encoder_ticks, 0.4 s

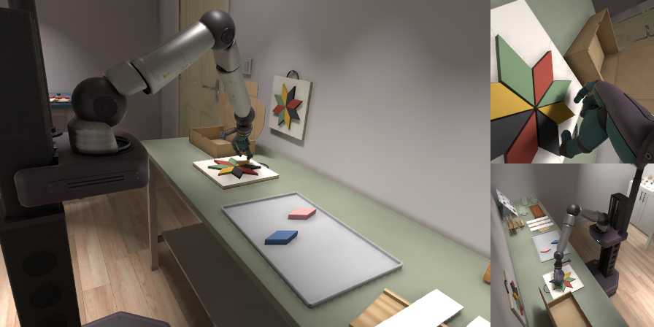R joints -2 58 20 84 41 14 -126, 635 225 49, 42 -12 -90, 5 99 -11, 37, tips 16 12 112, 15 84 116, 6 44 70, -10 41 62, -21 40 56. Torso joints 715. Base. Camera -48 -748 465, 54 76 -35, 83 -55 8
2028,2709,2278,3009,2516,2210,610,37,16,12,112,15,84,116,6,44,70,-10,41,62,-21,40,56,715,0,0,2048

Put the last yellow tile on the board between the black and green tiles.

2078,2505,2284,3178,2538,2256,623,50,16,2,124,15,91,125,6,43,74,-10,41,64,-21,40,58,715,0,0,2048
